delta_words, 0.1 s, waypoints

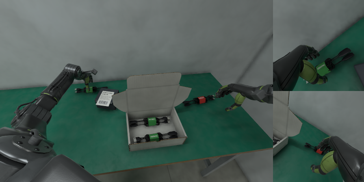R 394 437 373, -20 98 9, -18 -13 97, 56, tips 15 11 124, 21 82 125, 4 83 125, -13 83 122, -27 85 109. L -321 575 644, 0 100 1, 8 1 -100, 72, tips 15 -4 125, 21 -90 125, 4 -91 125, -12 -90 121, -28 -92 108. Base. Head 29 44. Camera 633, 0 70 71, 100 0 0

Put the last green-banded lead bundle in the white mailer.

R left 1 close 1t500500500i500499500m500500500l500501500 L down 25 near 1 ccw 1 close 15t500493500i500504500m500504500r500501500l500502501 B500500500
